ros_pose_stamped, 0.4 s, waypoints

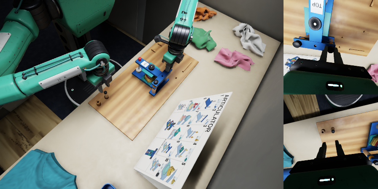R 455 -249 951, 0 -1 -100, 0 100 -1, 31. L 605 55 936, 0 1 -100, 0 100 1, 21. Base. Camera 805 -488 1612, -26 42 -87, 77 63 7
right_pose: {position: {x: 0.4551, y: -0.2493, z: 0.9512}, orientation: {x: 0.002, y: 1.000, z: -0.004, w: 0.002}}
right_gripper: {position: 0.0308}
left_pose: {position: {x: 0.6054, y: 0.0549, z: 0.9357}, orientation: {x: 0.002, y: -1.000, z: -0.003, w: 0.000}}
left_gripper: {position: 0.0209}
base: {forward: 0.0000, left: 0.0000, turn_left: 0.000}

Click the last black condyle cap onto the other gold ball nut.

right_pose: {position: {x: 0.4557, y: -0.2495, z: 0.9509}, orientation: {x: 0.002, y: 1.000, z: -0.005, w: 0.002}}
left_pose: {position: {x: 0.6063, y: 0.0553, z: 0.9277}, orientation: {x: 0.002, y: -1.000, z: -0.003, w: 0.000}}
left_gripper: {position: 0.0000}
base: {forward: 0.0001, left: -0.0001, turn_left: -0.001}
